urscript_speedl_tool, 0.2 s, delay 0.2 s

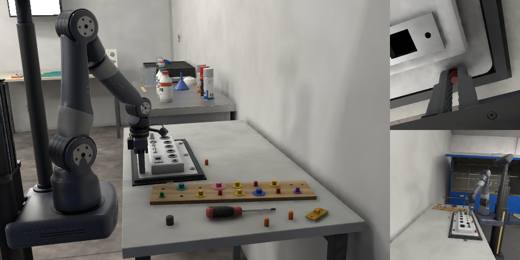R -201 497 1338, -1 100 0, 15 0 -99, 10. Base. Camera 531, -1 26 97, 100 3 0

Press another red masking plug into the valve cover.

speedl(in_tool([0.000, 0.000, 0.000, 0.00, 0.00, 0.00]), a=5)
rq_move(198)
set_base([0.000, 0.000, 0.00])
